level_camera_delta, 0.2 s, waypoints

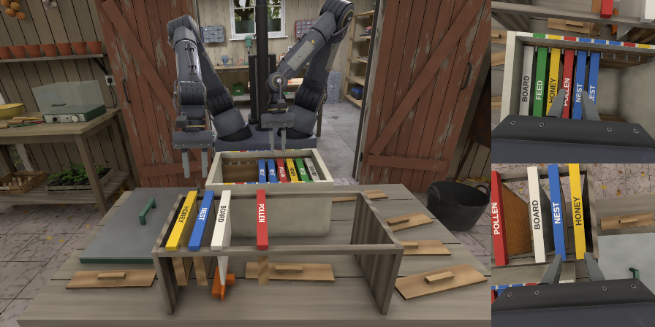R -162 347 681, -2 95 -33, -100 -1 4, 40. L 95 360 870, -1 94 -33, -100 0 3, 27. Base. Camera 639, -2 43 90, 100 5 0

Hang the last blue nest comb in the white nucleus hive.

R526506475498500499500 L556490493501500500500 B500500500
